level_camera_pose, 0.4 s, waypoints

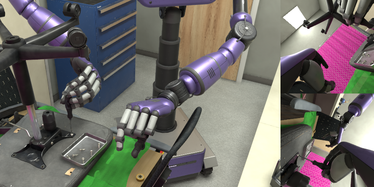R -274 698 1080, -42 20 -88, 89 -7 -45, 26, tips 25 55 218, 36 106 219, 7 109 219, -21 102 213, -48 106 191. L -24 759 866, -33 66 -68, 53 72 44, 45, tips 27 -33 218, 27 -132 220, 11 -76 130, -17 -70 116, -37 -68 104. Camera 1605, 1 52 86, 100 -2 0
R431674520458520412589493455026t500500500i500500500m500500500r500500500l500500500 L494690467467566432553572544045t500500500i500500500m500500500r500500500l500500500

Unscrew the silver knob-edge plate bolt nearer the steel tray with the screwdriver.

R430675520495521402600494494011t504528491i499481493m501490496l499500500 L494690466i500501500r500499500l500499499
